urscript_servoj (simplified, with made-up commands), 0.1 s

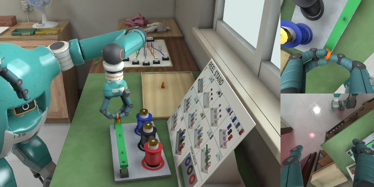R joints 163 85 -84 111 132 -110 -23, 378 -223 280, 0 0 -100, 0 100 0, 126, tips 0 -75 146, 12 74 147, -12 74 147. L joints 121 74 -67 122 -78 89 -38, 454 144 74, 7 -8 -99, -41 -91 5, 0, tips 0 9 129, 12 -8 130, -12 -5 129. Torso joints 293. Base. Camera 1009 -551 628, -49 74 -46, 84 54 -2
right: servoj([2.8468, 1.4915, -1.4585, 1.9435, 2.2984, -1.9278, -0.3965])
right: rq_move(0)
right: set_thumb([0.000, -0.075, 0.146])
right: set_index([0.012, 0.074, 0.147])
right: set_middle([-0.012, 0.074, 0.147])
left: servoj([2.1038, 1.2945, -1.1744, 2.1288, -1.3640, 1.5523, -0.6602])
left: rq_move(255)
left: set_thumb([0.000, 0.009, 0.129])
left: set_index([0.012, -0.008, 0.130])
left: set_middle([-0.012, -0.005, 0.129])
set_torso([0.293])
set_base([0.000, 0.000, 0.0000])

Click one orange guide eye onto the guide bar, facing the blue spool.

right: servoj([2.8449, 1.4893, -1.4595, 1.9402, 2.2966, -1.9275, -0.3988])
left: servoj([2.0832, 1.2906, -1.1839, 2.1332, -1.3855, 1.5376, -0.6595])
left: set_thumb([0.000, 0.007, 0.128])
left: set_index([0.012, -0.003, 0.128])
left: set_middle([-0.012, -0.004, 0.129])
set_base([0.000, 0.000, -0.0001])
